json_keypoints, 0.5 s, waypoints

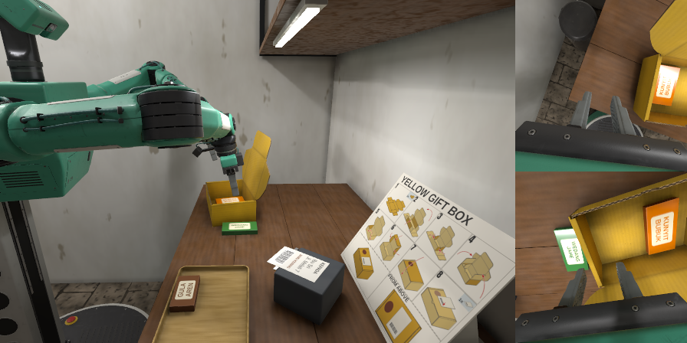R 598 -85 937, 17 -3 -98, 10 99 -1, 46. L 564 218 970, 26 0 -96, -1 -100 0, 30. Base. Camera 454 -935 1277, 24 92 -31, 97 -25 0
{"right": {"points": [577.1, -80.9, 1055.1, 594.4, -117.5, 937.4, 601.2, -51.8, 936.5]}, "left": {"points": [532.5, 218.4, 1086.1, 563.9, 193.3, 970.3, 564.3, 243.2, 970.4]}, "base": [0.0, 0.0, 0.000]}

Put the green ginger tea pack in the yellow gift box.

{"right": {"points": [594.8, -134.0, 1052.9, 611.8, -176.7, 934.0, 619.1, -90.9, 935.4]}, "left": {"points": [532.3, 218.0, 1086.2, 563.8, 193.0, 970.5, 564.2, 242.9, 970.5]}, "base": [0.0, -0.1, 0.000]}
